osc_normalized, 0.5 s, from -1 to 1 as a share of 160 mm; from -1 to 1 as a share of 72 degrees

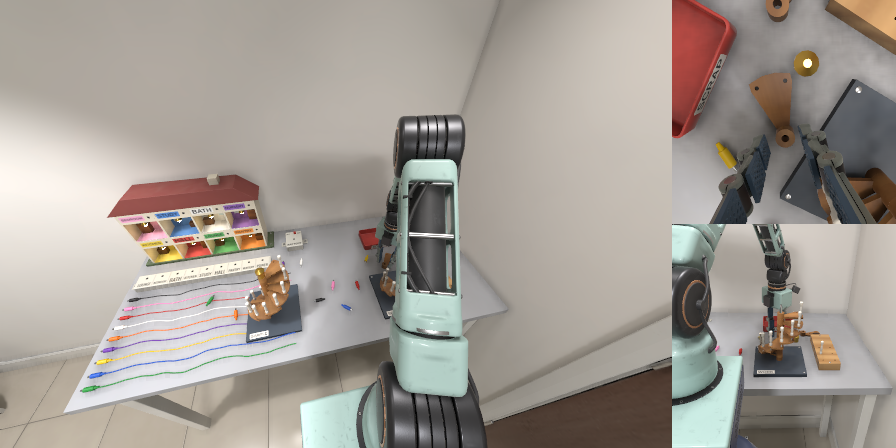R 507 -185 42, 0 0 -100, -71 -70 0, 36. Base. Camera 2 118 729, 73 -15 -67, -21 -98 0

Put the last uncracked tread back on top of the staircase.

[-0.006, -0.003, -0.064, 0.000, 0.000, 0.000, 0.48, 0.000, 0.000, 0.000]
